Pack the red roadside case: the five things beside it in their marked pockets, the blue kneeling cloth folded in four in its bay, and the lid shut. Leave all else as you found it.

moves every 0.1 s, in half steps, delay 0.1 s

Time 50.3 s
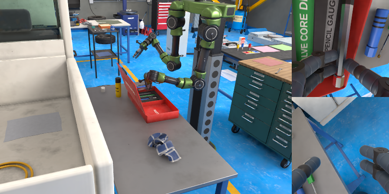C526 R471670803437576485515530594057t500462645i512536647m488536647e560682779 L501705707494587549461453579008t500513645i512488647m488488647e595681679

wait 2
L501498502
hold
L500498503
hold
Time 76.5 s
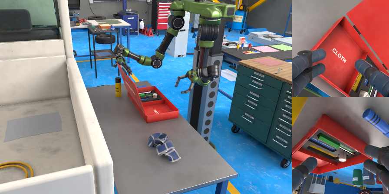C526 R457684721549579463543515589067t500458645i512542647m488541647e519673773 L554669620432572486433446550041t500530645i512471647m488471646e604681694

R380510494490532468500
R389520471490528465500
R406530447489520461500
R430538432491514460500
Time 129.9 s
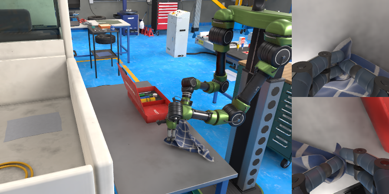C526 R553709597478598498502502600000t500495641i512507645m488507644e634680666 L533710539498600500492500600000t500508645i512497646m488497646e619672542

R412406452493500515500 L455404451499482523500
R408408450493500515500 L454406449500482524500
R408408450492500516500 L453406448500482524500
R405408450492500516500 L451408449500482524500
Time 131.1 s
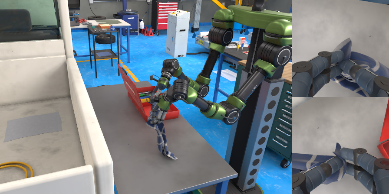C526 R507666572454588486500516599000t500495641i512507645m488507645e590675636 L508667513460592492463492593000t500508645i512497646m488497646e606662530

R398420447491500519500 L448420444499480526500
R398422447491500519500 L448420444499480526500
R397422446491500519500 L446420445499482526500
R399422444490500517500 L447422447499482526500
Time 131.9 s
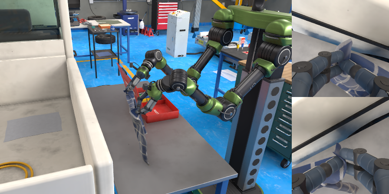C526 R473641554439576478496525597000t500495641i512507645m488507645e565658621 L490641495440578480448481583000t500508645i512497646m488497646e597652522

R433446464492500513500 L464446464498486518500
R453462475 L475460476499490513500
R476478487497500507500 L488476487499494508500
hold
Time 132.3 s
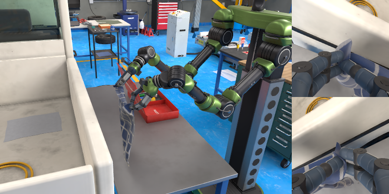C526 R462633548435572475495528596000t500496641i512507645m488507645e558648616 L483633489435572476444476579000t500507645i512497646m488497646e594647520

hold
hold
hold
hold
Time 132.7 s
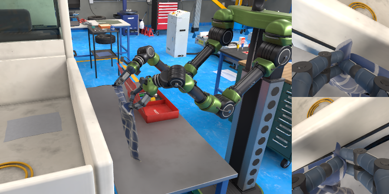C526 R461632547434571475494528596000t500496641i512507645m488507645e557647616 L483632488434571475444476579000t500507645i512497646m488497646e593647519

hold
L502498503
L503498505
hold
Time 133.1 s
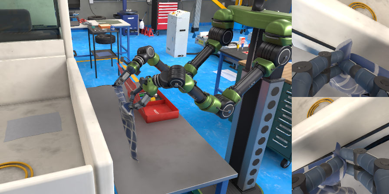C526 R461632547434571475494528596000t500496641i512507645m488507645e557647616 L483632488434571475444476579000t500507645i512497646m488497646e593647519

hold
hold
hold
hold
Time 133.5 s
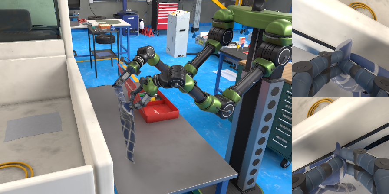C526 R461632547434571475494528596000t500496641i512507645m488507645e557647616 L483632488434571475444476579000t500507645i512497646m488497646e594647520

hold
hold
hold
hold
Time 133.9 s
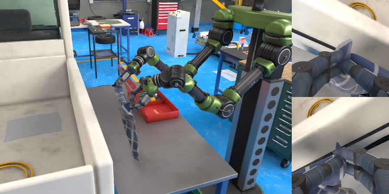C526 R461632547434571475494528596000t500496641i512507645m488507645e557647616 L483632488434571475444476579000t500507645i512497646m488497646e594647520

hold
hold
hold
hold
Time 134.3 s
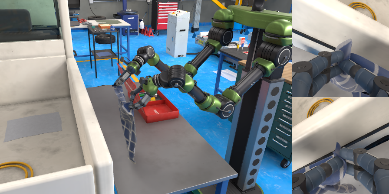C526 R461632547434571475494528596000t500496641i512507645m488507645e557647616 L483632488434571475444476579000t500507645i512497646m488497646e594647520

hold
hold
hold
hold
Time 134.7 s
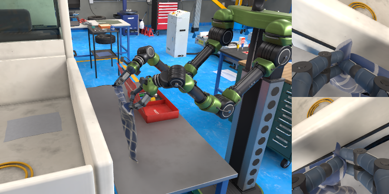C526 R461632547434571475494528596000t500496641i512507645m488507645e557647616 L483632488434571475444476579000t500507645i512497646m488497646e594647520

hold
hold
hold
hold
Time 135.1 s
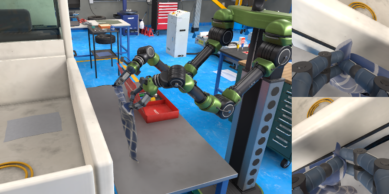C526 R461632547434571475494528596000t500496641i512507645m488507645e557647616 L483632488434571475444476579000t500507645i512497646m488497646e594647520

hold
hold
hold
hold
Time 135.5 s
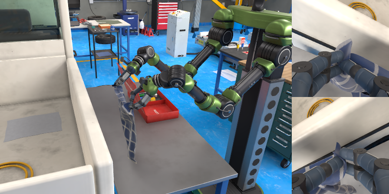C526 R461632547434571475494528596000t500496641i512507645m488507645e557647616 L483632488434571475444476579000t500507645i512497646m488497646e594647520

R502498503504494502500
R502498503511488505500
R501498504519480509500 L503498500498502501500
R501498504523474511500 L503498500497502502500
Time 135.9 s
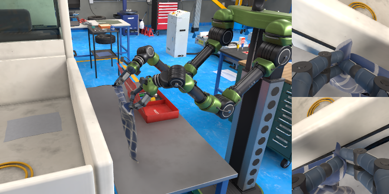C526 R461632547434570475491525596000t500496641i512507645m488507645e557647616 L483632488434571475444476579000t500507645i512497646m488497646e594647520

R501498504527470513500
R501496504529468513500 L503496500496502501500
R501496504532468514500 L503496500496502501500
R502496506532466514500 L504496499496504501500
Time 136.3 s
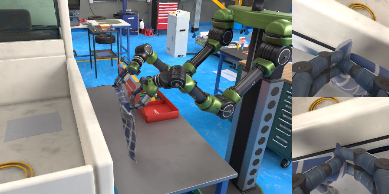C526 R461632548433569475474509596000t500496641i512507645m488507645e555645616 L483632488433570474445477580000t500507645i512497646m488497646e594647520

R502496506532466514500 L504498499497504502500
R502496506532466514500 L504498499497502502500
R501498504532466514500m500484492 L503498500497502502500
R501498504530468515500 L503496500497502502500
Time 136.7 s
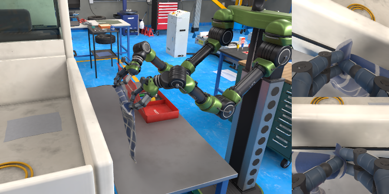C526 R461632548432568474456490589000t500496641i512507645m488507645e552642615 L484632488432569474447478582000t500507645i512497646m488497646e594648519

R502498506530468515500 L503496500497502502500
R502498506529470513500 L503496498497502502500
R502496506525474511500
R501496504519482509500
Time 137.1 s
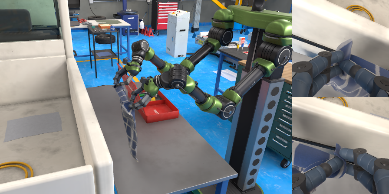C526 R460632548431567474443471577000t500495641i512507645m488507645e551639614 L483632488431567474448478583000t500508645i512497646m488497646e594648519

R501498504511490505500 L504498499497500500500
hold
hold
hold
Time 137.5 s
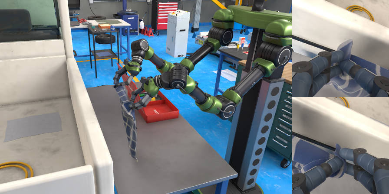C526 R460632548430567473439465571000t500495641i512507645m488507645e550637613 L484632488431567474448479583000t500508645i512497646m488497646e595648519

hold
hold
hold
hold
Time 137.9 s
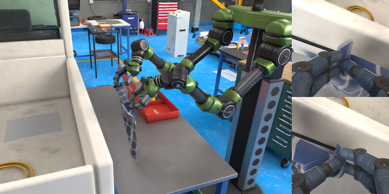C526 R460632548431567473439465571000t500495641i512507645m488507645e550637613 L484632488431567474448479583000t500508645i512497646m488497646e595648520

hold
hold
hold
hold
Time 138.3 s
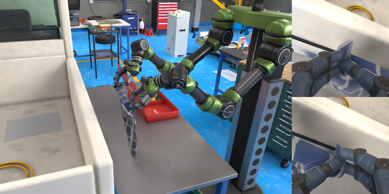C526 R460632548431567473439465571000t500495641i512507645m488507645e550637613 L484632488431567474448479583000t500508645i512497646m488497646e595648520

hold
hold
hold
hold
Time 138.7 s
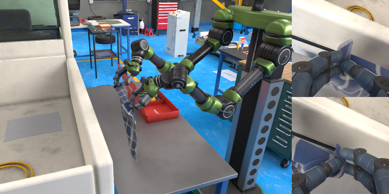C526 R460632548431567473439465571000t500495641i512507645m488507645e550637613 L484632488431567474448479583000t500508645i512497646m488497646e595648520

hold
hold
hold
hold
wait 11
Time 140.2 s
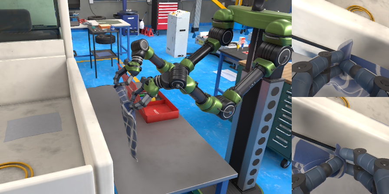C526 R460632548431567473439465571000t500495641i512507645m488507645e550637613 L484632488431567474448479583000t500508645i512497646m488497646e595648520

hold
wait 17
R501498504496502505500
R502498506491502511500
R502500506485502520500
